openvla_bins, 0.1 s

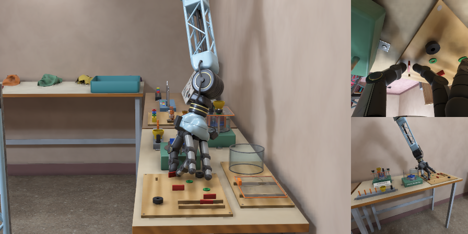R 6 157 1525, -35 94 -8, 50 11 -86, 14, tips 0 -19 176, 30 124 158, 0 18 178, -30 124 157. Camera 484, 0 -98 -20

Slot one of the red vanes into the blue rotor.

128 128 128 128 128 128 17 128 130 127 128 128 128 128 125 128 128 128 128
